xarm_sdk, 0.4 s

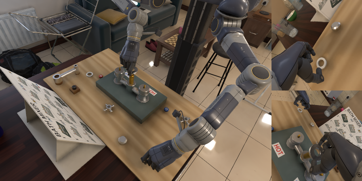R 469 0 180, 1 0 -100, 87 50 1, 32, tips 16 15 108, 16 79 109, 6 44 65, -10 42 57, -22 41 52. L 662 328 40, 1 -1 -100, -87 50 -1, 27, tips 16 -18 106, 16 -76 108, 6 -44 74, -10 -40 66, -21 -39 59. Base. Camera 938 414 713, -53 -43 -73, -68 72 7
right.set_servo_cartesian([468.6, -0.2, 180.4, 179.7, 0.2, 120.1])
right.set_gripper_position(281)
right.move_thumb(16.2, 14.8, 108.2)
right.move_index(15.8, 78.8, 109.0)
right.move_middle(6.4, 44.4, 64.8)
right.move_ring(-10.0, 41.9, 57.4)
right.move_little(-21.7, 41.2, 52.4)
left.set_servo_cartesian([661.5, 327.5, 40.0, -179.2, 0.0, -119.7])
left.set_gripper_position(238)
left.move_thumb(16.5, -17.9, 106.4)
left.move_index(16.2, -75.8, 107.7)
left.move_middle(6.1, -43.6, 74.2)
left.move_ring(-9.7, -40.0, 66.4)
left.move_little(-21.4, -38.8, 59.3)
base.move(0.0, 0.0, 0.0)

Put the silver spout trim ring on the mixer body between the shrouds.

right.set_servo_cartesian([468.3, 0.3, 160.0, 180.1, 0.0, 120.1])
right.set_gripper_position(145)
right.move_thumb(15.6, 18.7, 108.0)
right.move_index(16.3, 74.4, 108.1)
right.move_middle(6.4, 44.5, 64.9)
right.move_ring(-10.5, 41.4, 57.9)
right.move_little(-21.1, 40.4, 53.1)
left.set_servo_cartesian([661.4, 327.4, 40.1, -179.2, 0.0, -119.7])
left.set_gripper_position(241)
left.move_thumb(16.8, -17.5, 106.3)
left.move_index(16.3, -76.0, 106.9)
left.move_middle(6.1, -43.6, 74.3)
left.move_ring(-9.7, -40.1, 66.5)
left.move_little(-21.2, -38.8, 59.1)
base.move(0.0, -0.1, 0.0)
